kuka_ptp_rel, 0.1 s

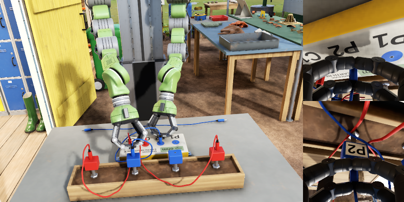R joints -11 29 30 31 22 -67 -78, 755 -54 142, 53 15 -83, -28 96 0, 0, tips 18 -7 129, 18 4 129, -18 10 129, -18 -9 129. L joints -13 -10 44 60 25 -72 -79, 602 53 79, 51 -20 -83, 36 93 -1, 0, tips 18 7 129, 18 -4 130, -18 -9 130, -18 10 129. Torso joints 801. Base. Camera 1466 13 651, -90 1 -43, 4 100 -6

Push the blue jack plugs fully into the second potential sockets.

R: PTP_REL {A1 -0.02, A2 -0.36, A3 0.31, A4 0.25, A5 0.02, A6 -0.17, A7 0.09}
R: GRIP(26.0)
R: SET_thumb({thumb_x 0.0, thumb_y -1.0, thumb_z 0.0})
R: SET_middle({middle_x 0.0, middle_y 2.6, middle_z 0.2})
R: SET_ring({ring_x 0.0, ring_y -2.6, ring_z 0.2})
L: PTP_REL {A1 -0.02, A2 -0.24, A3 0.09, A4 0.21, A5 -0.02, A6 0.00, A7 0.03}
L: GRIP(25.9)
L: SET_thumb({thumb_x 0.0, thumb_y 1.4, thumb_z 0.7})
L: SET_index({index_x 0.0, index_y -0.9, index_z 0.2})
L: SET_middle({middle_x 0.0, middle_y -2.6, middle_z 0.2})
L: SET_ring({ring_x 0.0, ring_y 2.7, ring_z 0.3})
